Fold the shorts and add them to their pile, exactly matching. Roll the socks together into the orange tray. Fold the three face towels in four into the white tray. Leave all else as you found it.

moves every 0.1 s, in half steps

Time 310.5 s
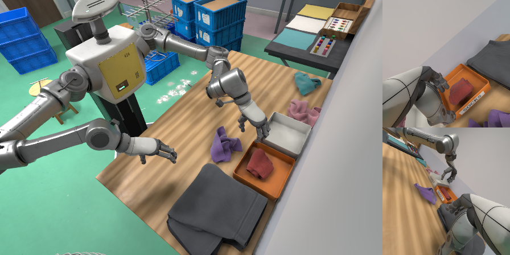C551 R460656345517598501598482505104t509490633i525612635m506613635r488613632e340610323 L551657370503600497428504569054t513484634i525414635m507414635r488413632e523634475

hold
hold
L496498515t500501500i500499500m500499500r500499500
L492498532500502500500m499500500e510500524
L490498552501504502500t500501500i500499500m500499500r500499500
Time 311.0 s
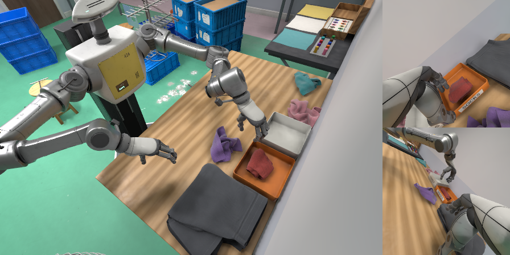C551 R460656345517598501598482505104t509490633i525612635m506613635r488613632e340610323 L550657373503600498428503569055t513485634i525413635m507413635r488413632e524634477

L487496565501504502500
L481498571503504501500t500501500i500499500m500499500r500499500
L480500574503506503500
L477500573503506503500t500502500i500499500m500499500r500499500
L477498569502506504500t500501500
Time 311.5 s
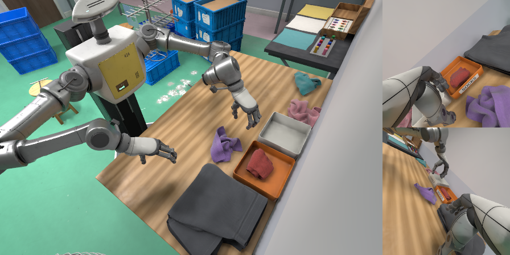C551 R460656345518598501598482505104t509490633i525612635m506613635r488613632e340610323 L546657388502600499431502572057t513486634i525412635m506412635r488412632e528637494

L474502561504506505500
L473504558504506505500
L467512556504506505500t500501500i500499500m500499500r500499500
L465518554503506503500e501508548
L467520549503506503500
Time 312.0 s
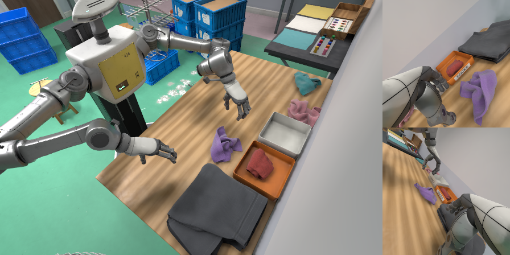C551 R460656345517598501598482505104t509490633i525612635m506613635r488613632e340610323 L538659403499600501434499576059t512487634i525411635m507411635r488411632e529639507

L468522547504504505500
L472520541504504505500r500499500
L479516531503504503500
L486510519
L493504509
